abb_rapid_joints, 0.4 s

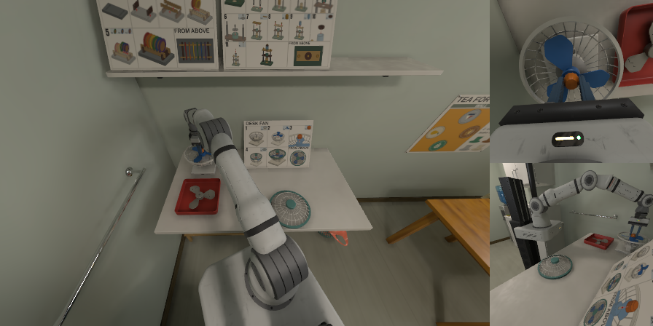R joints -4 63 50 0 67 -60, 787 55 140, 0 0 -100, -90 43 0, 28. Torso joints 536. Base. Head -24 46. Camera -2 117 789, 64 -28 -72, -41 -91 0
MoveAbsJ [-4.4,63.3,49.6,-0.3,67.4,-60.1], vmax, fine, tool0;
g_MoveTo 28.3;
Set_torso [536.5];
Set_base [0.0,0.0,0.0];
Set_head [-24.0,45.8];

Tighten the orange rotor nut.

MoveAbsJ [-4.5,63.2,49.7,-0.3,67.0,-7.2], vmax, fine, tool0;
g_MoveTo 0.3;
Set_head [-23.9,45.8];
